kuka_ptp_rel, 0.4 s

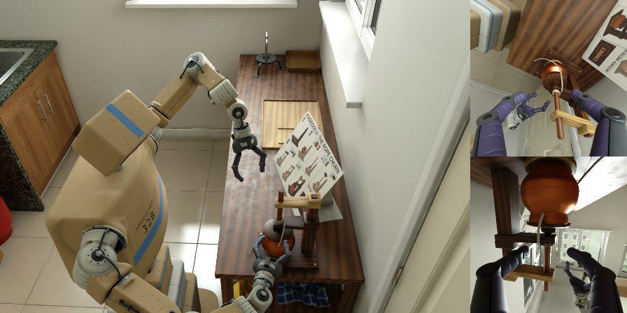R joints 67 28 -104 74 17 30 -19, 491 6 170, 21 97 -8, -98 21 0, 59, tips 0 -38 146, 0 37 147. L joints 134 40 -110 113 -62 25 24, 410 192 311, 21 -31 -93, 82 57 0, 70, tips 0 43 145, 0 -43 146. Torso joints 475. Base. Camera 435 -825 1273, -6 75 -65, 100 6 -3

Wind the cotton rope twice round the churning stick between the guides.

R: PTP_REL {A1 0.40, A2 1.27, A3 -0.27, A4 1.71, A5 -0.12, A6 -0.70, A7 -0.22}
R: GRIP(60.8)
